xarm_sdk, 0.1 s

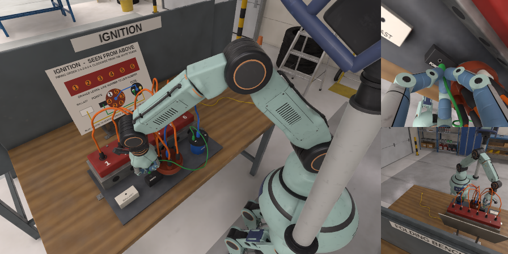R 442 292 946, 10 -17 -98, -1 -99 17, 2, tips 0 -10 146, 7 4 147, -7 5 147. Base. Camera 32 579 1621, 43 -58 -69, -80 -60 1
arm.set_servo_cartesian([441.6, 292.5, 946.4, 170.1, -5.6, 0.6])
arm.set_gripper_position(9)
arm.move_thumb(0.0, -9.8, 146.2)
arm.move_index(6.8, 4.2, 146.8)
arm.move_middle(-7.2, 4.6, 146.8)
base.move(0.0, 0.0, 0.0)

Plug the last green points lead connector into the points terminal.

arm.set_servo_cartesian([441.6, 292.5, 946.6, 170.1, -5.7, 0.6])
arm.set_gripper_position(2)
arm.move_thumb(0.0, -3.8, 143.2)
arm.move_index(-0.7, -0.9, 142.2)
arm.move_middle(0.2, 0.1, 141.9)
base.move(0.0, 0.1, 0.0)
